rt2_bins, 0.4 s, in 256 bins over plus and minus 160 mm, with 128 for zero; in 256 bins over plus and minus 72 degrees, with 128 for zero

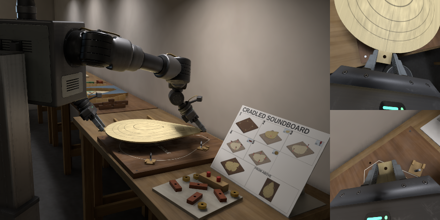R 663 -494 97, 28 -61 -74, -91 -42 1, 40. L 453 -47 98, 25 -55 -80, -91 -42 1, 40. Base. Camera -864 -836 593, 91 32 -26, 34 -94 4

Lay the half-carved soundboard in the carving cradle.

0 128 128 128 128 128 128 186 128 128 128 128 128 128 186 128 128 128
